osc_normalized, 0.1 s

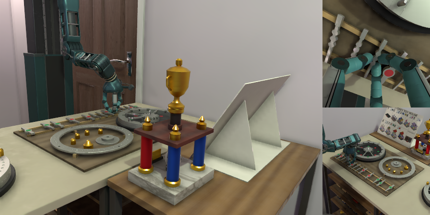R 366 28 28, 0 0 -100, -4 -100 0, 10, tips 0 -16 153, 11 6 153, -9 5 154. Base. Camera 1260 -828 353, -56 79 -24, 81 59 5

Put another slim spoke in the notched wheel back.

[0.000, 0.000, 0.000, 0.000, 0.000, 0.000, 1.00, 0.000, 0.000, 0.000, 0.000, 0.000, 0.000, 0.001, 0.002, 0.007, 0.000, 0.000, 0.000]
